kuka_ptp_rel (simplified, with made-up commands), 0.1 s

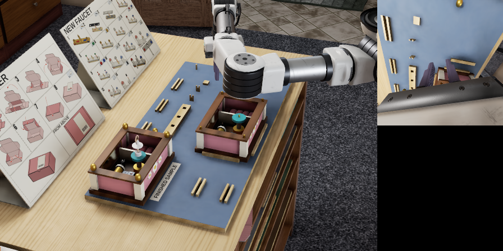R joints -52 92 87 112 -93 -92 -6, 698 -30 106, 0 0 -100, -81 -59 0, 28. Torso joints 660. Base. Camera -72 1401 1060, 44 -69 -57, -86 -52 -2

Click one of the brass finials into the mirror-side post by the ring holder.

PTP_REL {A1 3.36, A2 -0.74, A3 0.51, A4 -2.05, A5 0.81, A6 0.39, A7 -4.62}
